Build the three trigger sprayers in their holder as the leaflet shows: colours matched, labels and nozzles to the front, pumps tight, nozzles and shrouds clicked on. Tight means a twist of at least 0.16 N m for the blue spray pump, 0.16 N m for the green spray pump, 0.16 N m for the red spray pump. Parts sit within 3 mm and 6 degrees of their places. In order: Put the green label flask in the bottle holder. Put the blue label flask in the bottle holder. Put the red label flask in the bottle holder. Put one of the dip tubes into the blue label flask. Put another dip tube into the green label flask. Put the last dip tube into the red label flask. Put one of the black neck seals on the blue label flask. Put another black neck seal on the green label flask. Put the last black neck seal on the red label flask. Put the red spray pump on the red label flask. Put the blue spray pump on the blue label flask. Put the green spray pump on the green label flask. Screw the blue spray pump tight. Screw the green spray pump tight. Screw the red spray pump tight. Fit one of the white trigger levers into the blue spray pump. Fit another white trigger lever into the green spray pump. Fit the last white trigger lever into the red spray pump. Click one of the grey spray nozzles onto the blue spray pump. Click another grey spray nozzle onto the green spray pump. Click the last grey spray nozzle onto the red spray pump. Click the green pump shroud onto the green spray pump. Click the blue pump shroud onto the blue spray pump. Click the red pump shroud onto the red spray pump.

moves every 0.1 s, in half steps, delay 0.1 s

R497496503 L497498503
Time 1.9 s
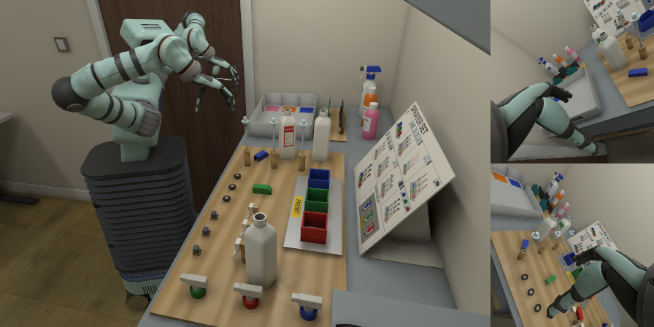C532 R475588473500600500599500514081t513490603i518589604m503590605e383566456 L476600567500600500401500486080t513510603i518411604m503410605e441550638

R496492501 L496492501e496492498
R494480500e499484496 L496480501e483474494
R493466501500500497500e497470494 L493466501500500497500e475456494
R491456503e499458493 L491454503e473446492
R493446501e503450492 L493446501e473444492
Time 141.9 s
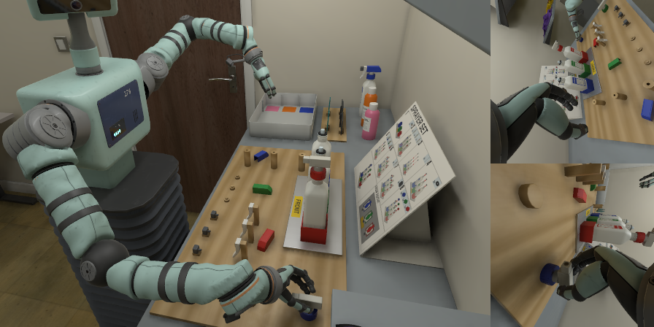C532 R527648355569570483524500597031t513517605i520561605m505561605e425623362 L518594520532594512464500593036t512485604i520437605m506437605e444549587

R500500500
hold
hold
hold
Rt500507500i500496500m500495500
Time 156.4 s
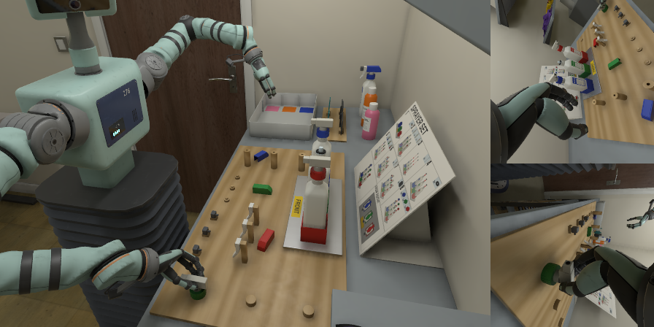C532 R467649370568571483524500597014t512525605i521551606m505551606e371586331 L517594520532594512464500593036t512485604i520437605m506437605e444549587

Rt501505499i499496499m500498499
Rt501511497i498494498m500497498
Rt502517495i498492497m499496497
Rt502518494i498492497m499494497
R497496500t502517495
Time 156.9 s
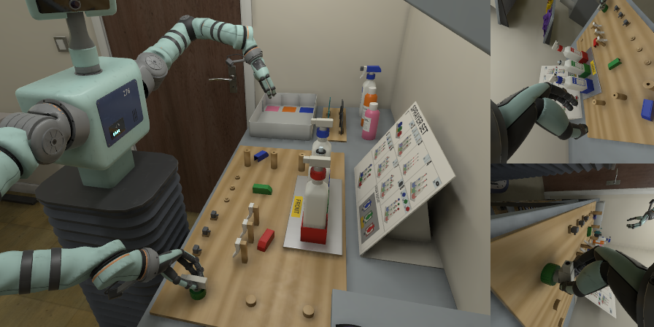C532 R467649370568571483524500597011t512526605i520550606m505550605e371586331 L517594520532594512464500593036t512485604i520437605m506437605e444549587

R499492501t502516495i499491497
R499486501t501511497i500493498m500496498
R500474503
R504460507
R516448520i498493498m500495498
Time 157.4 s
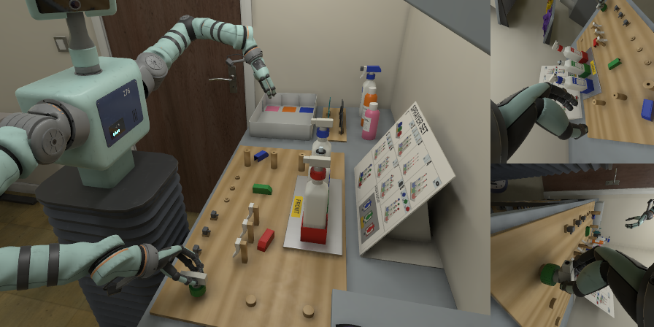C532 R468644371568571483525500597012t512526605i521550606m505551605e372582330 L517594520532594512464500593036t512485604i520437605m506437605e444549587

R529436533
R544430546
R555428558
R562428565
R563432567t502513496i499492497m499494498
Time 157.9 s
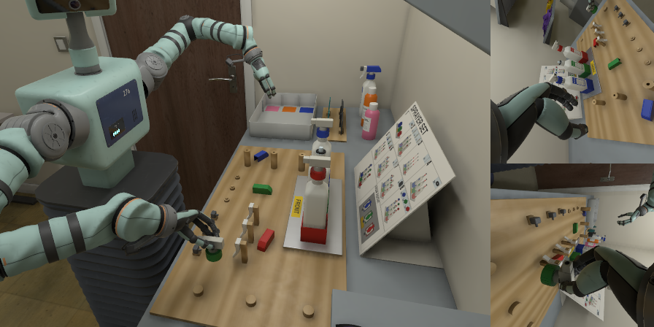C532 R481626384568571482525500597012t512526605i520550606m506551605e386588330 L517594520532594513464500593036t512485604i520437605m506437605e444549587

R565432568t502515495m499493497
R565432568
R565434568i498492497e614516530
R568436568
R569440567
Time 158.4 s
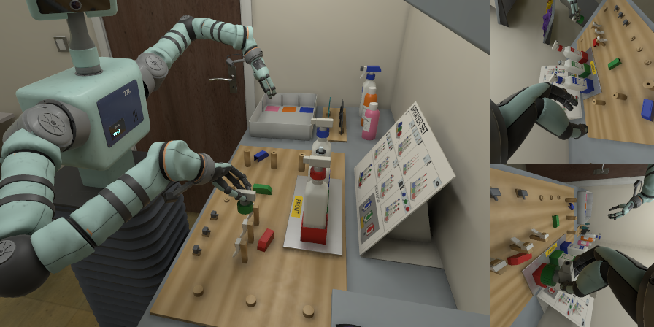C532 R498610401568571483525500597011t512526605i521549606m505550605e411593335 L517594520532594512464500593036t512485604i520437605m506437605e444549587

R570440568
R570442568
R570444568
R575450567
R578456567
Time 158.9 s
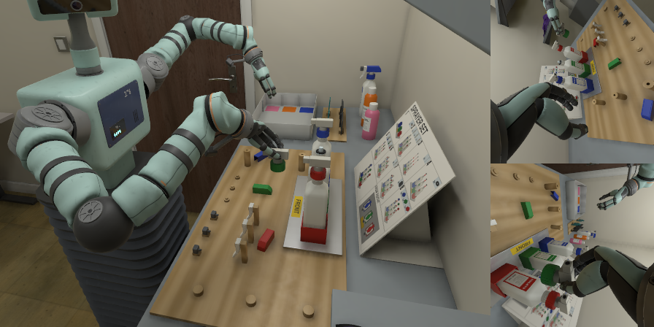C532 R519595420568571482524501597011t512526605i520549606m505550605e440587350 L518594520532594512464500593036t512485604i520437605m506437605e444549587

R580464564
R583476559
R578494547
R568508534
R548514518
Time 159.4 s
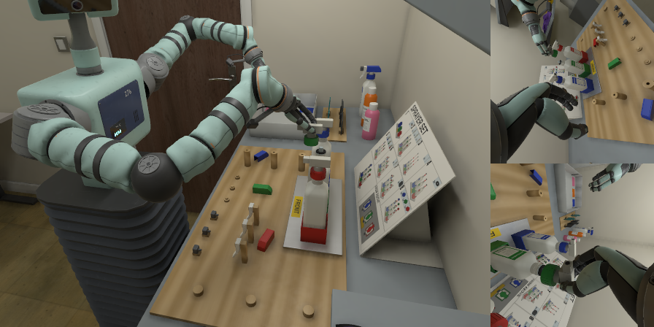C532 R544590437568572482524501597011t512526605i520549606m505550605e459580375 L518594520532594512464500593036t512485604i520437605m506437605e444549587

R527514505
R511508497
R502502496t502513496i499493497m500494497
Rt502511497i499494498m500495498
hold
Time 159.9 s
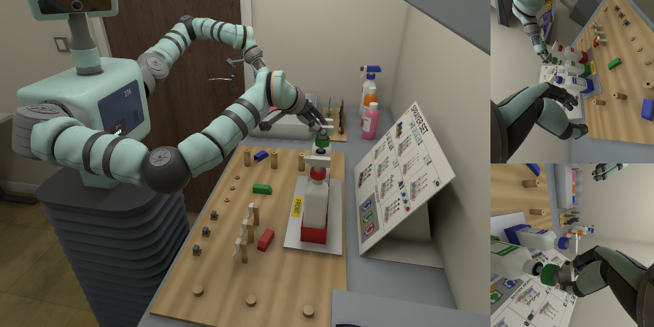C532 R548592438568571483524500597011t512526605i521549606m506550605e460580378 L517594520532594512464500593036t512485604i520437605m506437605e444549587

hold
hold
hold
R496498496
hold
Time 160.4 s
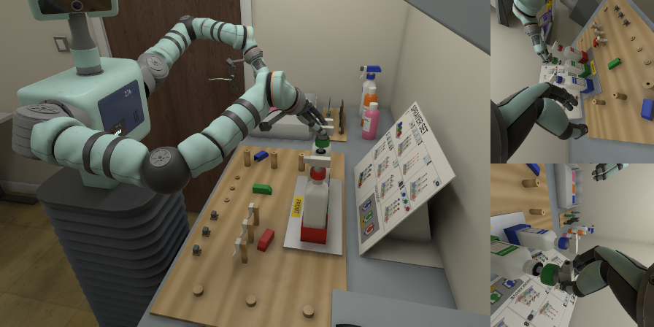C532 R548592438568571483524500597012t512526605i521550606m506550605e460581378 L518594520532594512464500593036t512485604i520437605m506437605e444549587

hold
R497496497
hold
hold
R496498498503500500500
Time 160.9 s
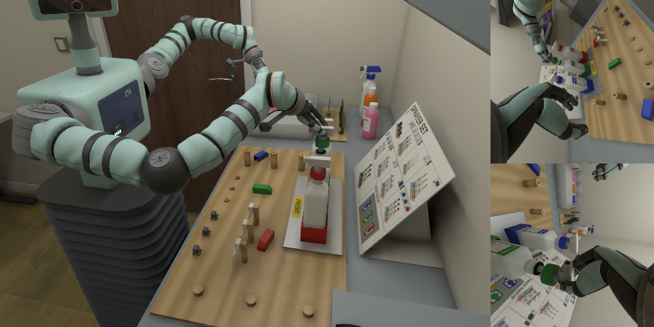C532 R548592438568571483524500597012t512526605i521550606m506550605e460581378 L518594520532594512464500593036t512485604i520437605m506437605e444549587

R496502498504500499500
R497506497507500499500
R497510497508500500500
R496510498
R496510498
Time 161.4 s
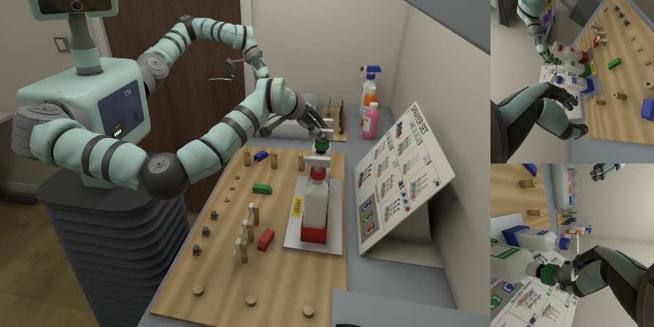C532 R548595438568572486524495597012t512526605i521550606m506550605e459584377 L518594520532594512464500593036t512485604i520437605m506437605e444549587

R496508498
R496504498
R497502497
R497504497
R496504498
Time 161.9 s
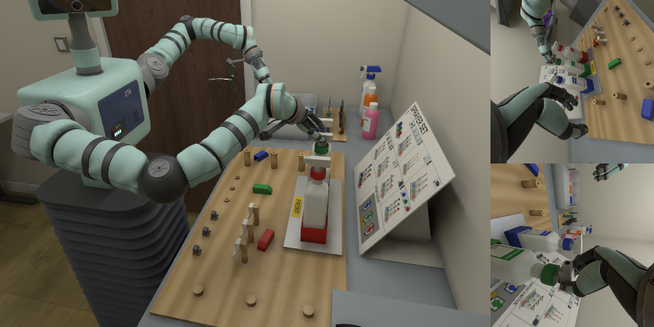C532 R547597438568572486524495597012t512526605i521550606m506550605e459585377 L518594520532594512464500593036t512485604i520437605m506437605e444549587

R496502498
R497502497
R497504497
R496506498t502514496i498492497m499494497
Rt502515495m499493497
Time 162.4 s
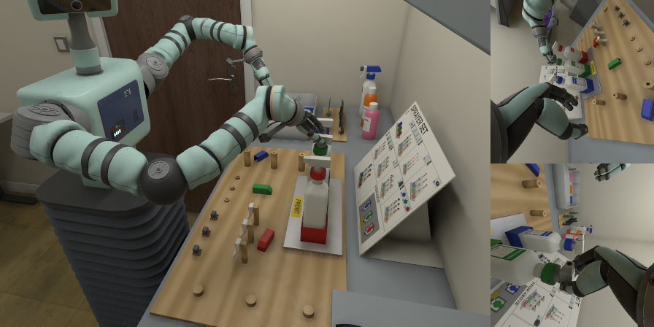C532 R547599438568572486524495597012t512526605i520550606m506550605e459586377 L517594520532594512464500593036t512485604i520437605m506436605e444549587

R499498499t502513497i499493498m499494498
Rt502511497i499494498m500495498
hold
hold
hold
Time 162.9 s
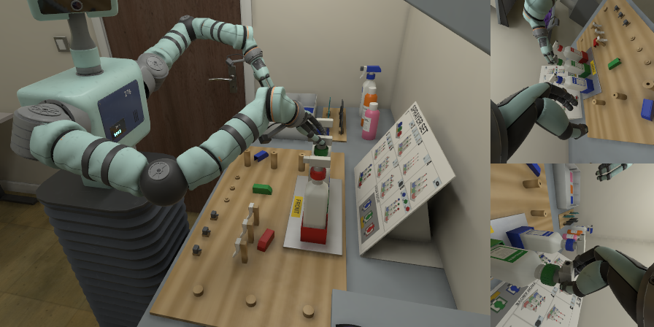C532 R547599438568572486524495597012t512526605i520549606m506550605e459586377 L517594520532594512464500593036t512485604i520437605m506437605e444549587

hold
hold
hold
hold
hold
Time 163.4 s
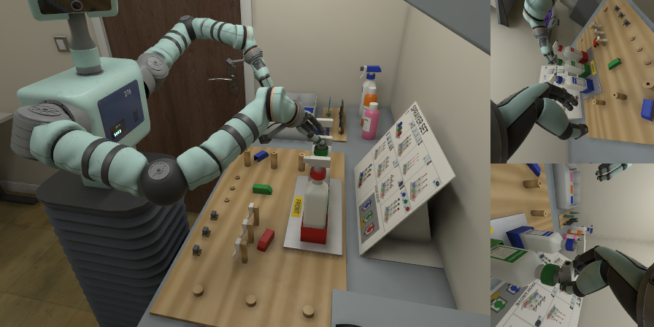C532 R547599438568572486524495597012t512526605i520549606m506550605e459586377 L518594520532594512464500593036t512485604i520437605m506437605e444549587

Lt501499500i500499500
Lt516496501i501491500m500495501
Lt536476494i502470495m500478502
Lt543458480i502457487m499456496
Lt529445466i501456478m498446483
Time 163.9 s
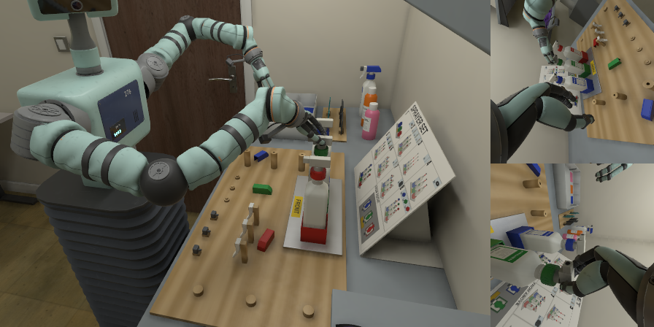C532 R547599438568572486524495597012t512526605i520549606m506550605e459586377 L518594520532594512464500593041t538474603i521418604m506423608e444549587

Lt502447463i500471481m498458479
Lt489464474
Lt489483488i500496496
Lt497500501i497510509m500506505
Lt496513509i492535522m499539519
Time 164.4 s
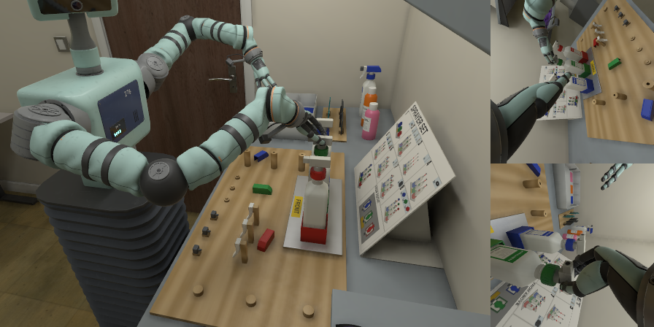C532 R547599438568572486524495597012t512526605i520549606m506550605e459586377 L518594520532594512464500593024t550415563i521383585m504374588e444549587

Lt489525511i493562523m500577504
Lt478534506i497568511m501579471
Lt473537496i499544501m502550457
Lt480526496
Lt489513497i500507498
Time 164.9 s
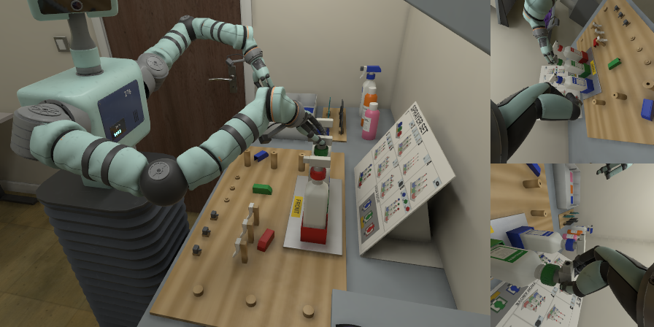C532 R547599438568572486524495597012t512526605i520549606m506550605e459586377 L518594520532594512464500593000t527453572i515456606m505462568e444549587

Lt494505497
Rt502508498i499496499m499496499 Lt497501498
Rt501502500i500499500m500499500 Lt498501497
Rt500499500i500501500m500501500 Lt499501499
Rt500499500i500501500m500501500 Lt499500498
